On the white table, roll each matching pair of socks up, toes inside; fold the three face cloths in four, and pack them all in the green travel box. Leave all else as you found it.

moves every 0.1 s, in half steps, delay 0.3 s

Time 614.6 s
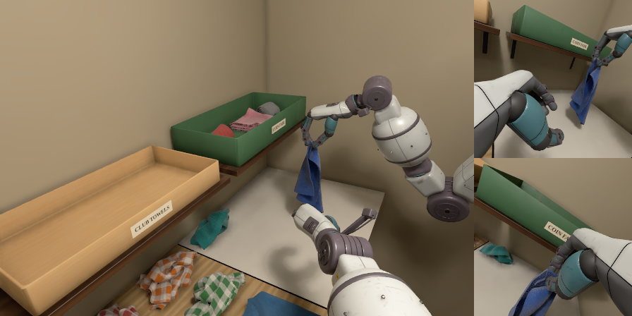C524 R560593492474595516419470551003t522548652i530571654m506572653e662639467 L552631425541560569574521437041t521473653i530412655m506412655e558600257

hold
R500500500
hold
hold
hold
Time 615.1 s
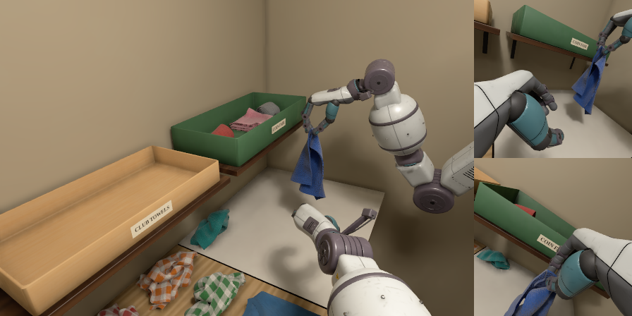C524 R559585492474595517420469551003t522548652i530571654m506572653e657636469 L552631425541560569574521437041t521473653i530412655m506412655e558600257

hold
hold
hold
hold
hold
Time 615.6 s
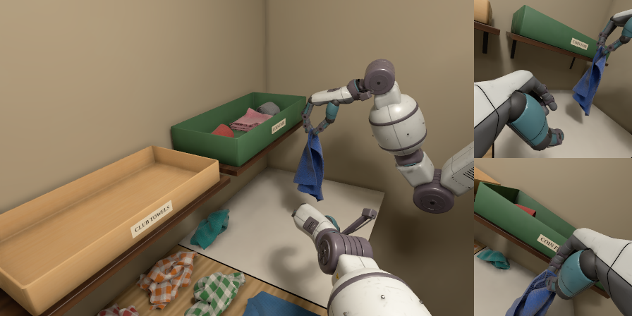C524 R559585492474595517420469551003t522548652i530571654m506572653e657636469 L552631425541560569574521437041t521473653i530412655m506412655e558600257

hold
hold
hold
hold
hold
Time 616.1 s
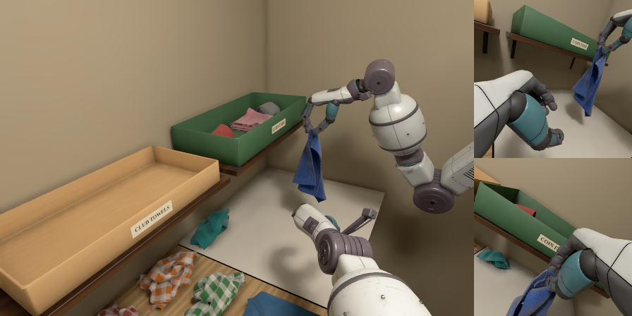C524 R559585492474595517420469551003t522548652i530571654m506572653e657636469 L552631425541560569574521437041t521473653i530412655m506412655e558600257

hold
hold
hold
hold
hold
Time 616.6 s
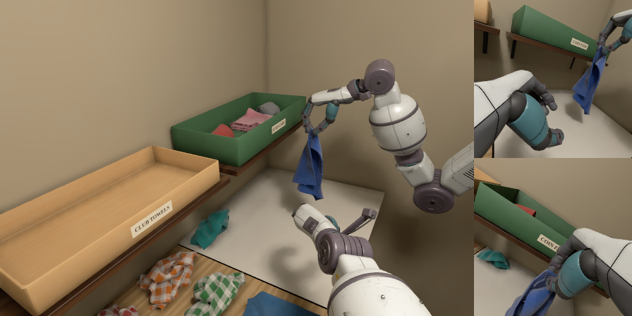C524 R559585492474595517420469551003t522548652i530571654m506572653e657636469 L552631425541560569574521437041t521473653i530412655m506412655e558600257

hold
hold
hold
hold
hold
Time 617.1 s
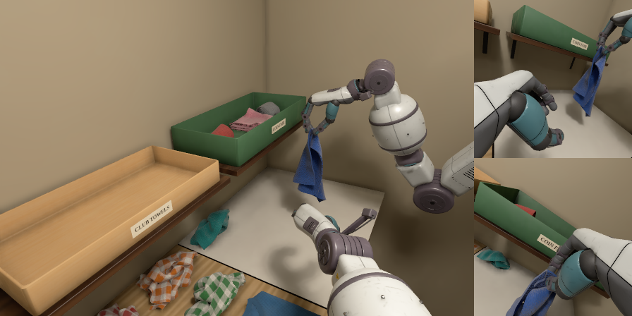C524 R559585492474595517420469551003t522548652i530571654m506572653e657636469 L552631425541560569574521437041t521473653i530412655m506412655e558600257

hold
hold
hold
hold
hold
